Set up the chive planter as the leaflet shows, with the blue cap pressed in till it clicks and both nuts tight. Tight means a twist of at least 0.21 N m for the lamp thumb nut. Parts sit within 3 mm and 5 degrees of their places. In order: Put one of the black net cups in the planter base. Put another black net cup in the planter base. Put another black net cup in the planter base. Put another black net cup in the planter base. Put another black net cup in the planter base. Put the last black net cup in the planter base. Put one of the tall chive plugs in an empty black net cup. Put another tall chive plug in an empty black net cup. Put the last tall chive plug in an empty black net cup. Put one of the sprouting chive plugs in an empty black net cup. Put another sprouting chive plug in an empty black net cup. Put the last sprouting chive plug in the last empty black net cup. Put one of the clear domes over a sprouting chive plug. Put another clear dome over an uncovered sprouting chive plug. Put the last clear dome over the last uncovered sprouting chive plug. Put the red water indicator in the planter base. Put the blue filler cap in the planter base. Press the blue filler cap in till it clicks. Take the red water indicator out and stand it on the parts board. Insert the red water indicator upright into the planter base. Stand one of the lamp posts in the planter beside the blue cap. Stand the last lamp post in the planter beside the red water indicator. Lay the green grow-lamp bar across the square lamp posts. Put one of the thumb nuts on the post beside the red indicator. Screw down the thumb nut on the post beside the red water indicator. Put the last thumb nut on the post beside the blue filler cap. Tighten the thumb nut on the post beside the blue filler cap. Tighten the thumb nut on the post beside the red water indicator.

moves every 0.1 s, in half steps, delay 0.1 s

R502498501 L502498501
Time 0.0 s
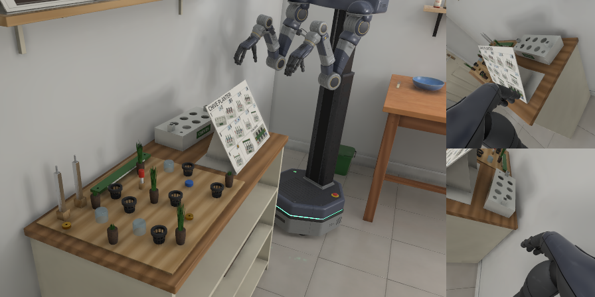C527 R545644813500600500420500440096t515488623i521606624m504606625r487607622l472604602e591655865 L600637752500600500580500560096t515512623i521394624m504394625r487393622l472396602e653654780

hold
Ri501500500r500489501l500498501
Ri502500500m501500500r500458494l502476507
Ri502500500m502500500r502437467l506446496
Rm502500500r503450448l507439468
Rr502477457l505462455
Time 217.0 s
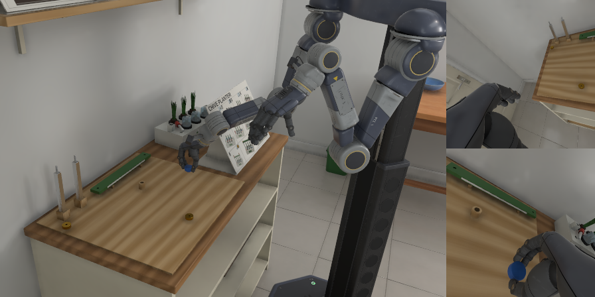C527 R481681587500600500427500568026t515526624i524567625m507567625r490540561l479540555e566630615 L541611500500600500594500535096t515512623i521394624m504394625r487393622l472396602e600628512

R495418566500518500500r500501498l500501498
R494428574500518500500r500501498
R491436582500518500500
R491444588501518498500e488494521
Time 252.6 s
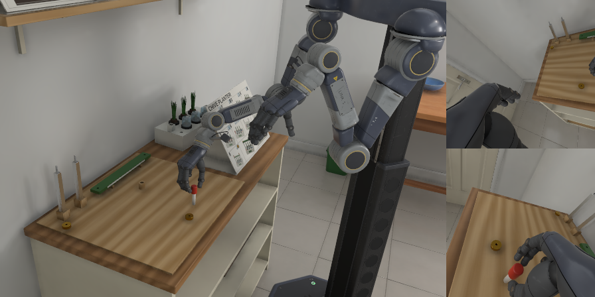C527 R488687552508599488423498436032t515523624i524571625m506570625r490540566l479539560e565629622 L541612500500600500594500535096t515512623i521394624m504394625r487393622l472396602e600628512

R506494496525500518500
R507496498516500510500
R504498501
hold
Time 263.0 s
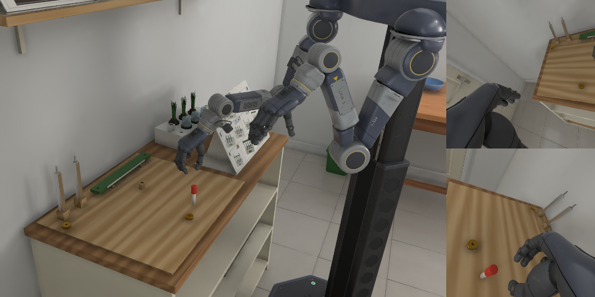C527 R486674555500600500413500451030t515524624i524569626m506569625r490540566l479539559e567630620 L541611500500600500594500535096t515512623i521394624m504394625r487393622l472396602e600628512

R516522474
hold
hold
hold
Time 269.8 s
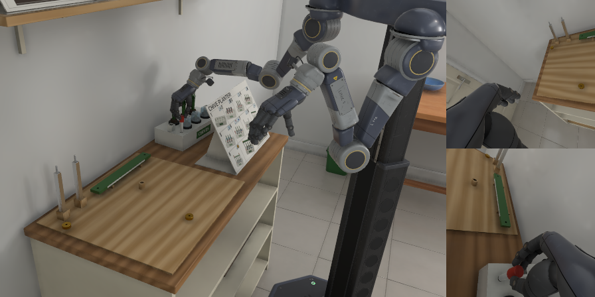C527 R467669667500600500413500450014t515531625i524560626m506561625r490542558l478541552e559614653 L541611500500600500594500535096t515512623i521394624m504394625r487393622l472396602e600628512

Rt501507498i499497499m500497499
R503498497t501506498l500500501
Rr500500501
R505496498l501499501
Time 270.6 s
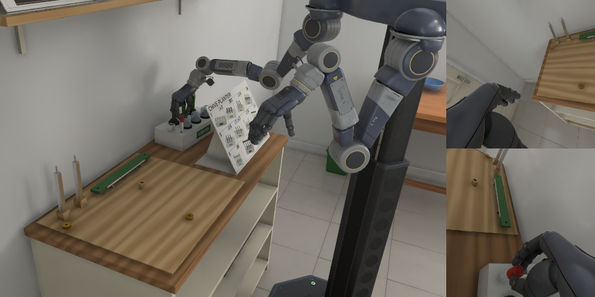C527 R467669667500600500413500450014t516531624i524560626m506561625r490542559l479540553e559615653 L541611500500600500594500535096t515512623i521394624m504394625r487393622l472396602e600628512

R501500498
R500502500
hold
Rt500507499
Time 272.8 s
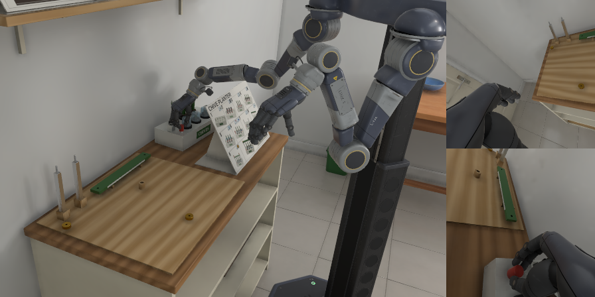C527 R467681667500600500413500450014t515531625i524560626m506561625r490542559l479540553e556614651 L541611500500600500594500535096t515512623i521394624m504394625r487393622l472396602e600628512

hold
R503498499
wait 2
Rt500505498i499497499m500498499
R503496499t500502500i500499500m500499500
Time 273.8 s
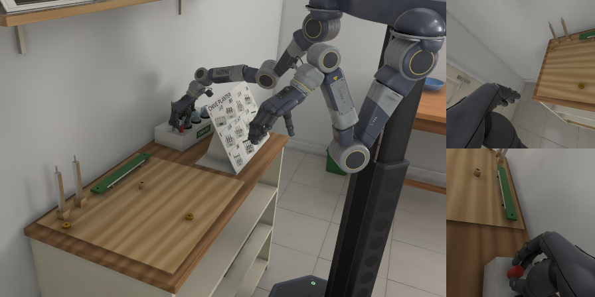C527 R467681667500600500413500450018t515529625i524562626m506563625r490542559l479540553e557614651 L541611500500600500594500535096t515512623i521394624m504394625r487393622l472396602e600628512

R503458499t500494500i500508500m500506500r500499503l500500502e509498512
R503456499t500496500r500499505
R503462499i500503500
R503472499r500499503l500500502
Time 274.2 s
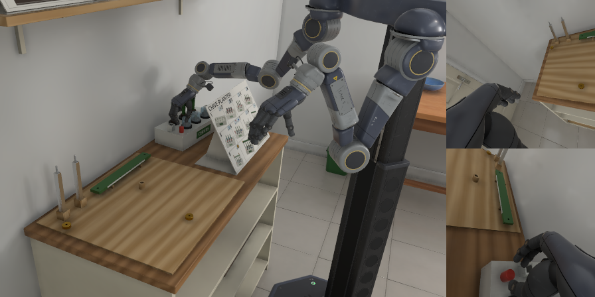C527 R467672667500600500413500450030t515524625i524570626m506569625r490541563l479540555e559614653 L541611500500600500594500535096t515512623i521394624m504394625r487393622l472396602e600628512

R503484499r500500502
R503492499m501500500
Rr500500501l500500502
hold
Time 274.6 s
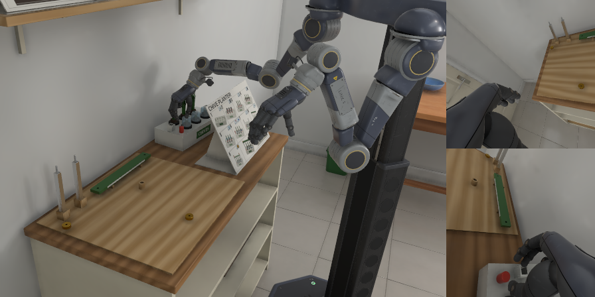C527 R467670667500600500413500450031t514524625i524569626m507569625r491540565l479540558e559614653 L541611500500600500594500535096t515512623i521394624m504394625r487393622l472396602e600628512

hold
Rt500497501i499505501m499496498l500499501
Rt500486502i497517502m498483486
Rt500473500i496527500m499476469
Rt501470497i494528497m501480460
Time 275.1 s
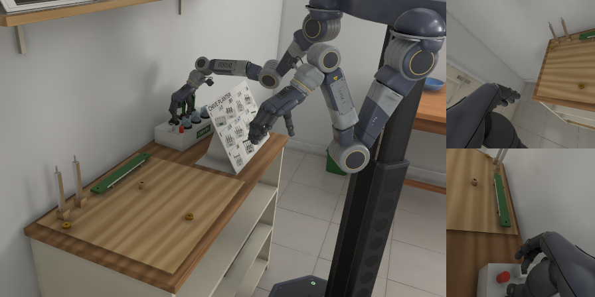C527 R467670667500600500413500450044t514510627i521586628m505552610r491540566l478539559e559614653 L541611500500600500594500535096t515512623i521394624m504394625r487393622l472396602e600628512

Rt501477496i494519496m501493469
Rm501498484
Rm500499494
Rt500499500m500500495
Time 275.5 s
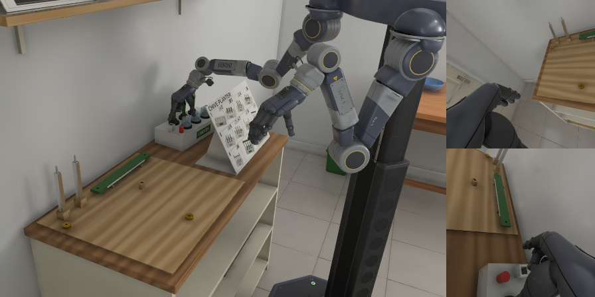C527 R467670667500600500413500450071t515488623i516605624m506543579r491540566l478539559e559614653 L541611500500600500594500535096t515512623i521394624m504394625r487393622l472396602e600628512

hold
hold
hold
B506502504
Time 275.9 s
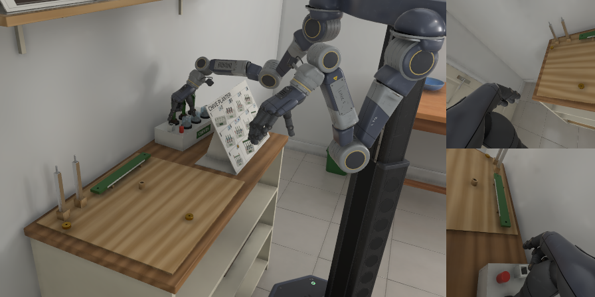C527 R467670667500600500413500450072t515488623i516605624m506544575r491540566l478539559e559614653 L541611500500600500594500535096t515512623i521394624m504394625r487393622l472396602e600628512

B515506512
B526510520
B535513527
B542516533
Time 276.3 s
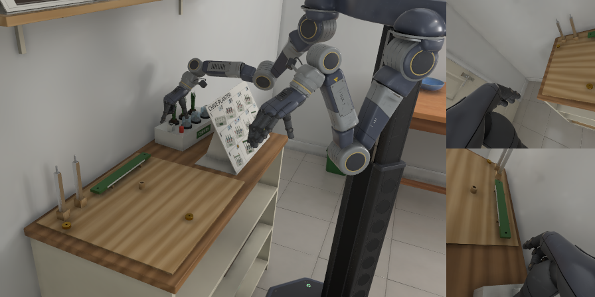C527 R454669651499600500416499445072t515488623i516605624m506544575r491540566l478539559e546614642 L538611489500600499592501540096t515512623i521394624m504394625r487393622l472396602e595628503

B546518537
B549519539
B549519539
B547519537
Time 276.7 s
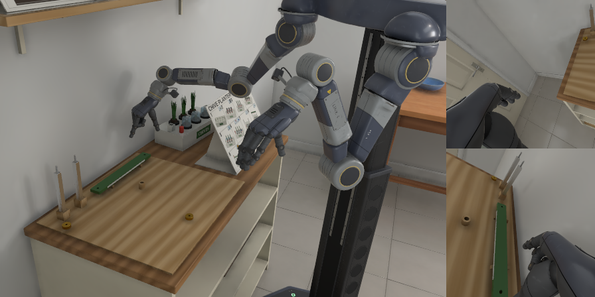C527 R428670613500600500423500436072t515488623i516605624m506544575r491540566l478539559e522614616 L530612462500600500586500551096t515512623i521394624m504394625r487393622l472396602e587628484

B542517533
B535514528
B527510521
B517506513
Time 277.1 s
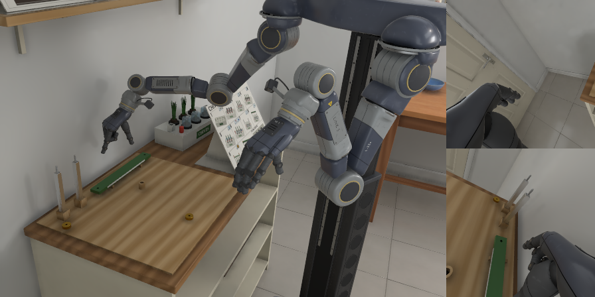C527 R413670583500600500429500429072t515488623i516605624m506544575r491540566l478539559e506614594 L528612441500600500581500558096t515512623i521394624m504394625r487393622l472396602e582628469

B507502506
hold
hold
hold
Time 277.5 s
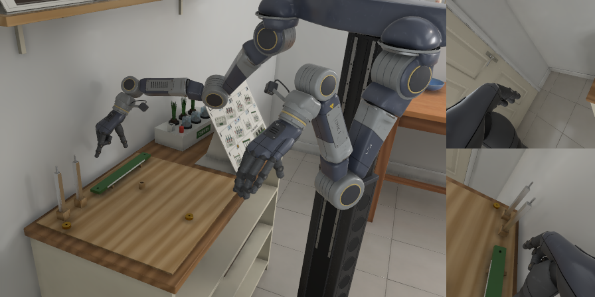C527 R412669581500600500430500429072t515488623i516605624m506544575r491540566l478539559e504614592 L529611441500600500581500559096t515512623i521394624m504394625r487393622l472396602e582628467

hold
hold
hold
hold
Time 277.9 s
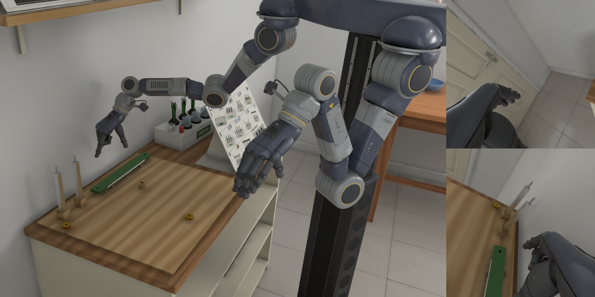C527 R411670580500600500430500429072t515488623i516605624m506544575r491540566l478539559e504614592 L528612440500600500581500559096t515512623i521394624m504394625r487393622l472396602e582628467

hold
R504498501 L506500502
R503508500e497508498 L503510500e498510499
R502524497e497524500 L502526497e497526498
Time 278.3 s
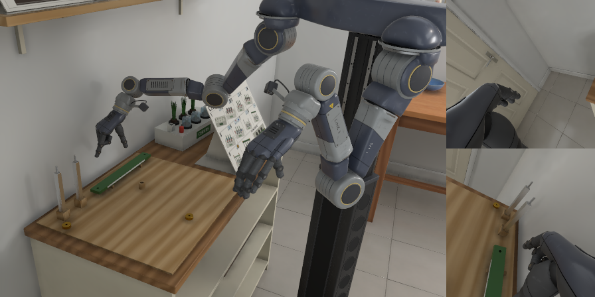C527 R412671580500600500430500429072t515488623i516605624m506544575r491540566l478539559e504615592 L528612440500600500581500559096t515512623i521394624m504394625r487393622l472396602e582629467

R502538497e497538500 L502540497e500538500
R503546500e497540498 L503548500e505544504
R503546500e497540498 L504548501e508544503
R504540501e498540499 L504540501e502542501
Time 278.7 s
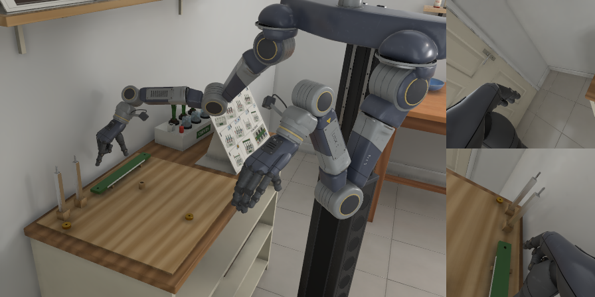C527 R411681580500600500430500429072t515488623i516605624m506544575r491540566l478539559e504624592 L528623440500600500581500559096t515512623i521394624m504394625r487393622l472396602e583639468

R504526501e499538502 L504528501e486534495
R503510500e499522502 Le487518493
hold
hold
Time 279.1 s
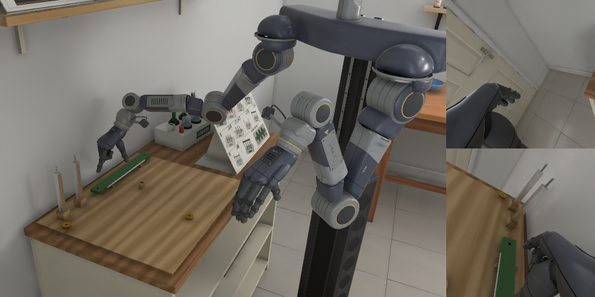C527 R411684580500600500430500429072t515488623i516605624m506544575r491540566l478539559e504629592 L528626440500600500581500559096t515512623i521394624m504394625r487393622l472396602e581643467

hold
hold
R504474498500512500500t500504501i500496501 L503500500
R505450494500526500500t500511501i500489501
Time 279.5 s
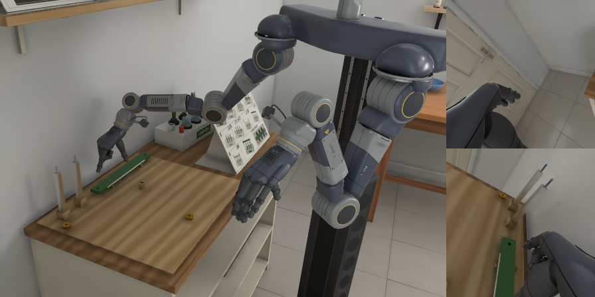C527 R411682580500600500427500431070t515489623i516604624m506544575r491540566l478539559e505630592 L528626440500600500581500559096t515512623i521394624m504394625r487393622l472396602e582643467

R506438485500532500500i500488501
R506436475500534500500t500513500i500487500
R506438467500536500500t500512500i500487500 L504500498
R506440460500538500500t500513500i500487500
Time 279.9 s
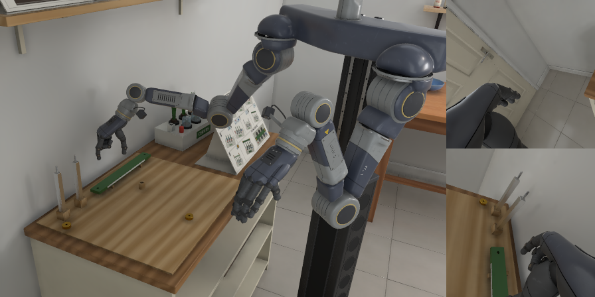C527 R412669575500600500412500452046t515504624i516587625m506544575r491540566l478539559e509634590 L528626440500600500581500559096t515512623i521394624m504394625r487393622l472396602e582643467

R506446455500538500500t500513500i500488500
R505450449500536500500t500512500i500488500
R500454446500536500500t500510500i500494500
R494456444500538500500t500508500i500495500
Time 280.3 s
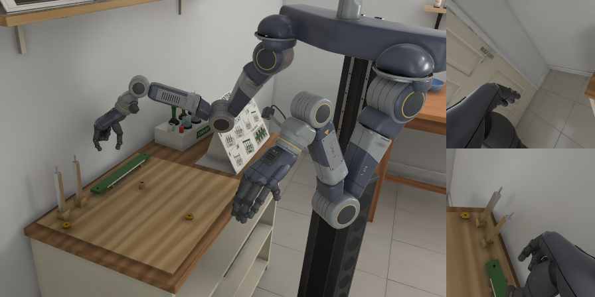C527 R412658564499600500402500479024t515519624i516573625m506544575r491540566l478539559e509635586 L528626440500600500581500559096t515512623i521394624m504394625r487393622l472396602e582643467

R482462443500538500500t500501500i500496500
R471468445500536500500t501511497i501484496m500500497r499500498l501500499
R462476450498536499500t500501500i500498500m500500499r499500500l501500500e444466472
R453482456500536500500t501514497i501489497m500500498r500500499l500500499e441458470
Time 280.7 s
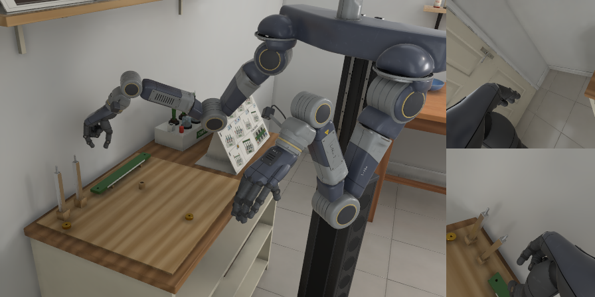C527 R406651552500600500400500508011t516527623i516562624m506544573r490540565l479539559e499630580 L528627440500600500581500559096t515512623i521394624m504394625r487393622l472396602e582643467

R445488463500536500500t499497501i499507502m500500502r500500501l500500501
R446494469500536500500r500500501
R456504476499532502500
R470512483500524503500
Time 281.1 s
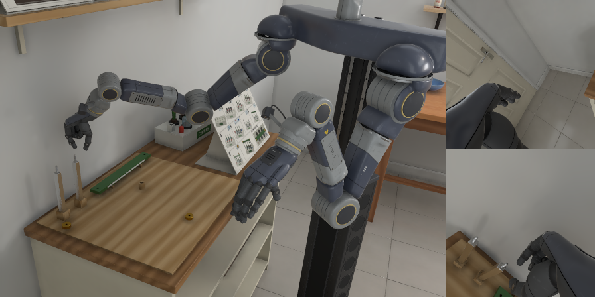C527 R394651545501600500406501534016t515525624i515568625m506544575r490540566l479539559e487620570 L528626440500600500581500559096t515512623i521394624m504394625r487393622l472396602e582643467

R489508492500512503500
R500502497500504500500
hold
hold
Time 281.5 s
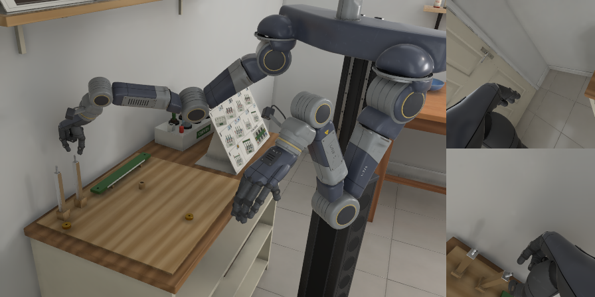C527 R392652544501600500408500539017t515524624i515569626m506544575r490540566l479539560e486618568 L528626440500600500581500559096t515512623i521394624m504394625r487393622l472396602e582643467

R504516498
R505534496499500502500
R505542496
R504542501
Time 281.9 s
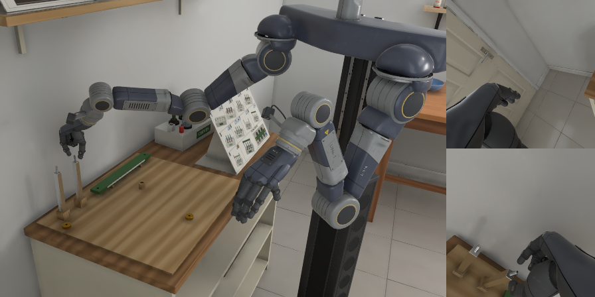C527 R392658544500600500408500539017t515524624i515569626m506544575r490540566l479539560e487620568 L528626440500600500581500559096t515512623i521394624m504394625r487393622l472396602e582643467

R504538501
R503530500
R503516500
hold
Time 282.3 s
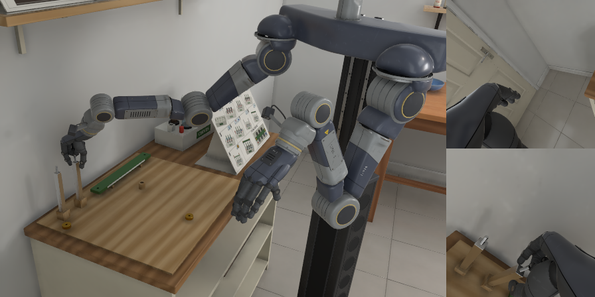C527 R392665544500600500408500539017t515524624i515569626m506544575r490540566l479539560e488622567 L528626440500600500581500559096t515512623i521394624m504394625r487393622l472396602e582643467

hold
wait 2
Rt500504500i499496500
Rt500505500i499495500
Ri500494500
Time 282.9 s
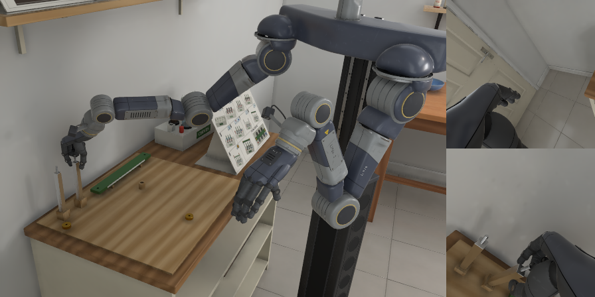C527 R392665544500600500408500539013t515527624i515566626m506544575r490540566l479539560e488622567 L528626440500600500581500559096t515512623i521394624m504394625r487393622l472396602e582643467

Rt500504500i501494500
Rt500503500i501494500
Rt500503500i501494500
Rt500503500i500494500
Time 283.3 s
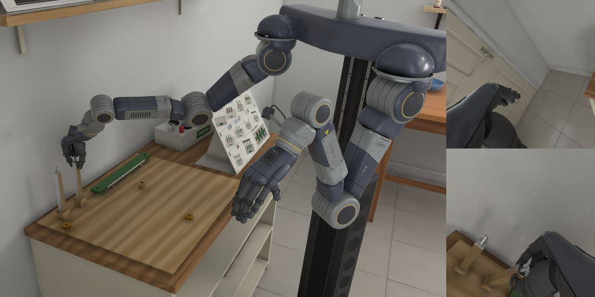C527 R392665544500600500408500539006t515531624i516560626m506544575r490540566l479539560e488622567 L528626440500600500581500559096t515512623i521394624m504394625r487393622l472396602e582643467

Ri500496498m500500499
Rt501508498i501492497m500500497r500500498l500500498
Rt501514496i502487495r500500497l501500497
R503496500t501514495i502487495m500500497
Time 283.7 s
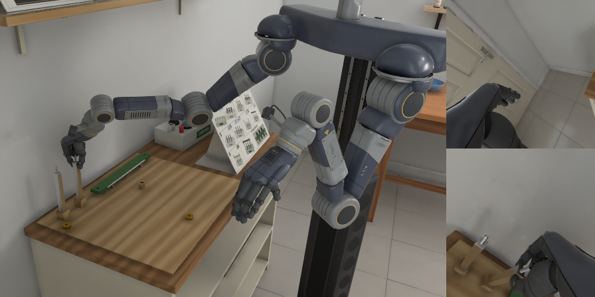C527 R392665544500600500408500539005t515531624i516558625m506544572r490540564l479539558e488622567 L528626440500600500581500559096t515512623i521394624m504394625r487393622l472396602e582643467

R503484500t501515495i502486495m500500497r500500497l501501497
R504466501m500500497r500500497
R504450501t502515496m500500497l500500498
R506442502m500500497r500500497l500500498
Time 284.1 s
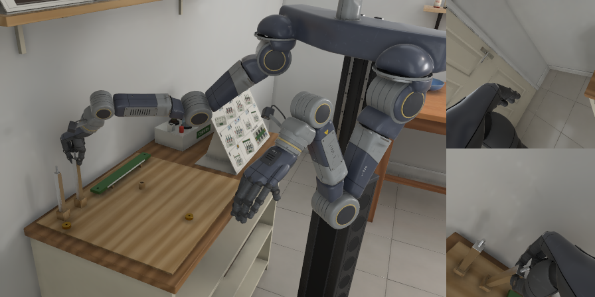C527 R392659544500600500408500539004t515532624i516558625m506544569r490540561l479540555e488621568 L528626440500600500581500559096t515512623i521394624m504394625r487393622l472396602e582643467

R515450511
R528462525m500500497r500501497l500501498e508508526
R546472546500498500500e525524540
R562476562500496500500m500500497l500501498e542536545
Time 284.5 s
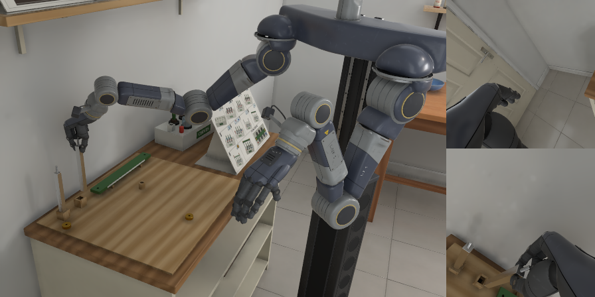C527 R397651550499600500408500539004t515532624i516558625m506544566r490541558l478541553e490623573 L528627440500600500581500559096t515512623i521394624m504394625r487393622l472396602e582643467

R570482570m500500497r500501499
R571488573501498498500
R569490572501498498500
R565494567501498498500m500501499r499501499
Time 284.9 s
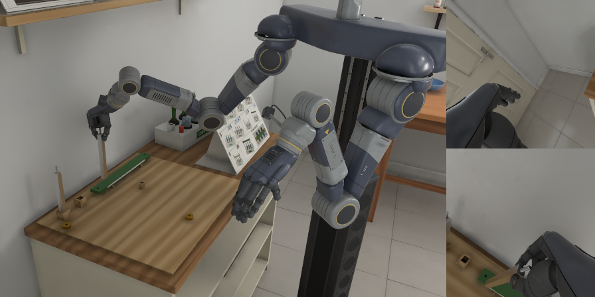C527 R412648566499600500407499537004t515532624i516558625m506544563r490542557l478541551e503632581 L528626440500600500581500559096t515512623i521394624m504394625r487393622l472396602e582643467

R555496554501498498500
R542498540500498500500
R524498522
hold
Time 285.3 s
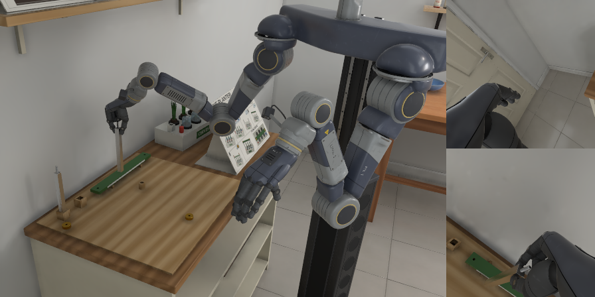C527 R421647575499600500407499536005t515532624i516558625m507545562r490542556l478541551e511637583 L528626440500600500581500559096t515512623i521394624m504394625r487393622l472396602e582643467

hold
hold
hold
B499500499
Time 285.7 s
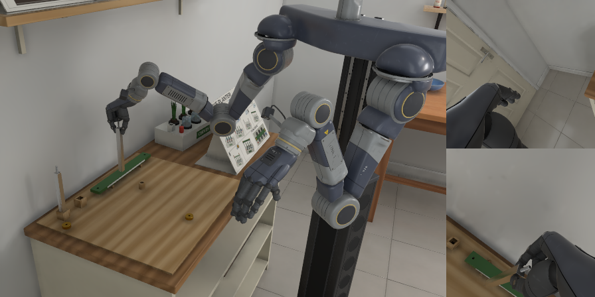C527 R421647575499600500407499536005t515532624i516558625m507545562r490542556l478541551e510637584 L528626440500600500581500559096t515512623i521394624m504394625r487393622l472396602e582643467

B495496490
B486489473
B476482456
B470477445
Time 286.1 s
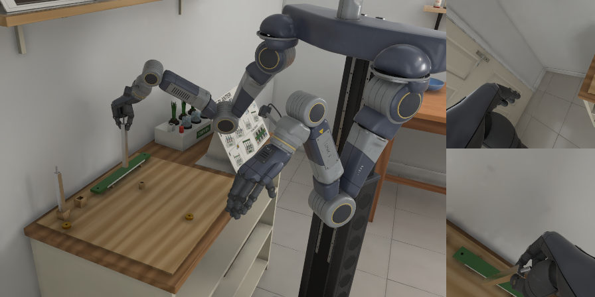C527 R426647593500600501410499543005t515532624i516558625m507545562r490542556l478541551e517637597 L523627450500600501585500553096t515512623i521394624m504394625r487393622l472396602e579643475

B467475440
B469477443
B475481453
B483488469
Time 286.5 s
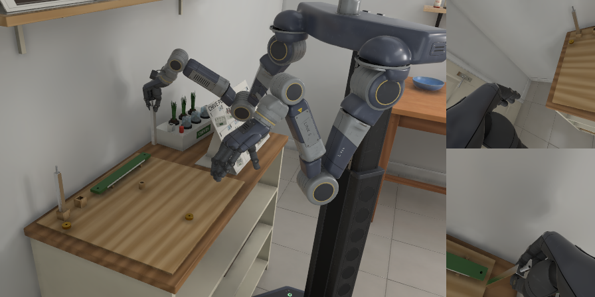C527 R445648640499600499418500558005t515532624i516558625m507545562r490542556l478541551e534637624 L517626483500600499593501537096t515512623i521394624m504394625r487393622l472396602e575643494

B493495487
hold
hold
hold
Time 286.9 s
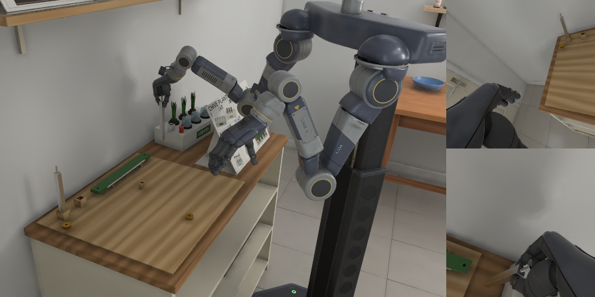C527 R448647642499600500419499559005t515532624i516558625m507545562r490542556l478541551e537637628 L515627483500600500594500535096t515512623i521394624m504394625r487393622l472396602e574643496

hold
hold
hold
hold
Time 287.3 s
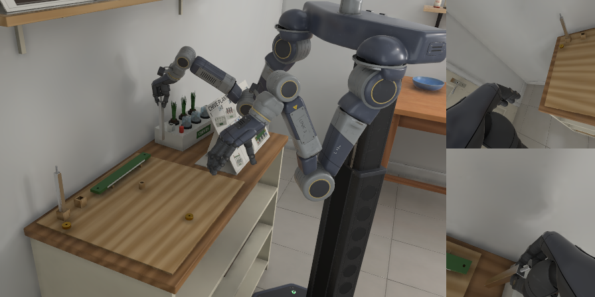C527 R448647644499600500420500559005t515532624i516558625m507545562r490542556l478541551e537637628 L516626485500600500594500535096t515512623i521394624m504394625r487393622l472396602e574643497

hold
hold
R512472509
R526448522500498500500
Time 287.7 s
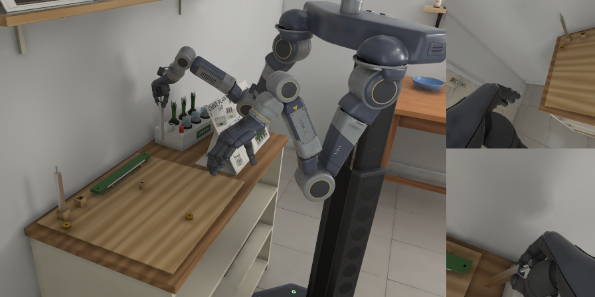C527 R448645644500600500419500559005t515532624i516558625m507545562r490542556l478541551e536636628 L515627484500600500594500535096t515512623i521394624m504394625r487393622l472396602e574643497

R545442540
R560446552500498500500
R567454561500496500500
R567464566
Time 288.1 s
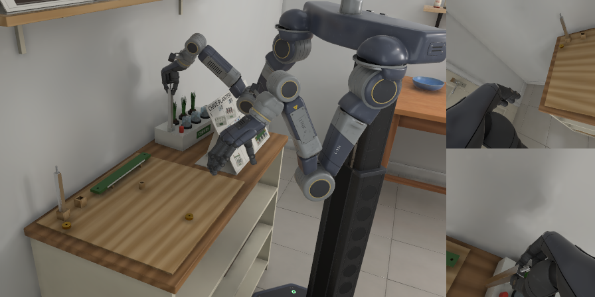C527 R460634655499600500418499558005t515532624i516558625m507545562r490542556l478541551e539635633 L516626485500600500594500535096t515512623i521394624m504394625r487393622l472396602e574643497

R566470569500498500500e526494527
R565474573500496500500e527492531
R563480579e524490528
R559484582e522488527
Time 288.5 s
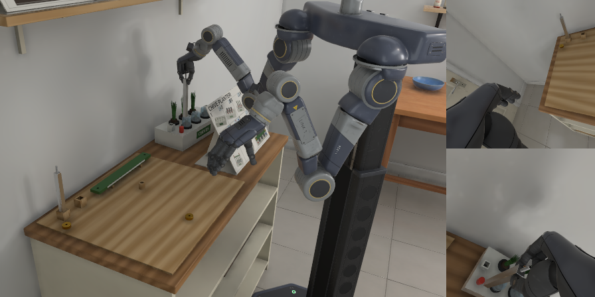C527 R474629672499600500417499556005t515532624i516558625m507545562r490542556l478541551e545634639 L516626485500600500594500535096t515512623i521394624m504394625r487393622l472396602e574643497

R552486583501498498500
R547488586501496498500
R541492590500496500500
R536496592
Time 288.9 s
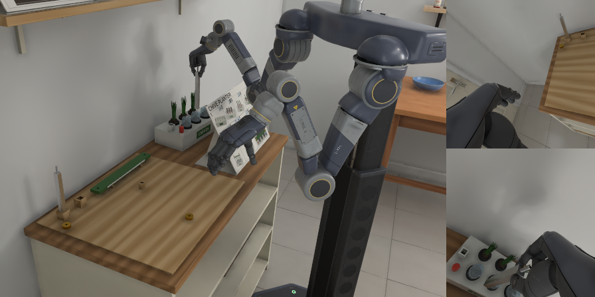C527 R484627691500600500416500554005t515532624i516558625m507545562r490542556l478541551e549630646 L516626485500600500594500535096t515512623i521394624m504394625r487393622l472396602e574643497

R531498595502498501500
R527502595
R522508596500498500500
R516512595500496500500
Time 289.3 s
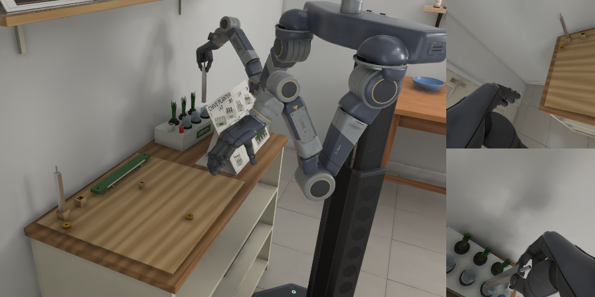C527 R489628713500600499415501552005t515532624i516558625m507545562r490542556l478541551e550623653 L516626485500600500594500535096t515512623i521394624m504394625r487393622l472396602e574643497

R514520595
R512528588502498501500
R507536567
R506538543
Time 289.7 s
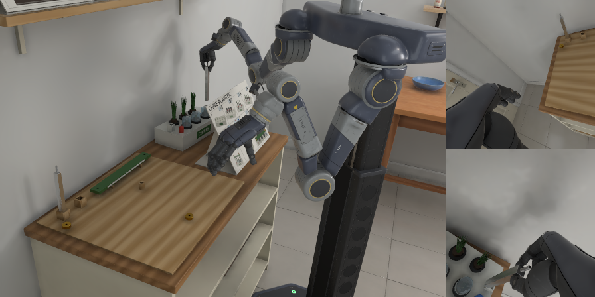C527 R491634732500600499413501550005t515532624i516558625m507545562r490542556l478541551e549614660 L516626485500600500594500535096t515512623i521394624m504394625r487393622l472396602e574643496

R504524518
R503506503502500501500
hold
R503498499502500501500
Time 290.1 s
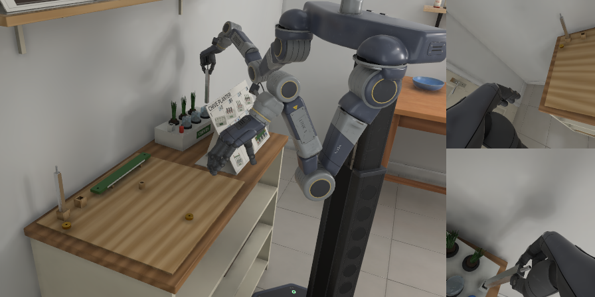C527 R492638735500600500413500550005t515532624i516558625m507545562r490542556l478541551e549613660 L516626485500600500594500535096t515512623i521394624m504394625r487393622l472396602e574643496

R503498499
hold
hold
R505504498500502500500
